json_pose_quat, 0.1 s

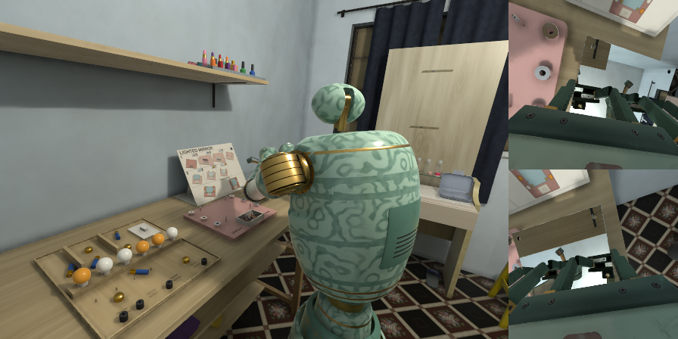R 668 -192 80, 31 23 -92, 33 -94 -13, 63. L 624 -60 79, 38 2 -92, 34 -93 12, 64. Base. Camera -353 656 500, 79 -56 -26, -57 -82 5
{"right": {"position": [0.668, -0.192, 0.080], "rotation": [0.092, -0.969, -0.151, -0.173], "gripper": 0.063}, "left": {"position": [0.624, -0.060, 0.079], "rotation": [0.026, 0.963, 0.182, 0.194], "gripper": 0.064}, "base": [0.000, 0.000, 0.000]}

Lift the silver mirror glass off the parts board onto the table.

{"right": {"position": [0.671, -0.188, 0.047], "rotation": [0.106, -0.966, -0.158, -0.174], "gripper": 0.061}, "left": {"position": [0.627, -0.071, 0.048], "rotation": [0.043, 0.961, 0.186, 0.198], "gripper": 0.063}}
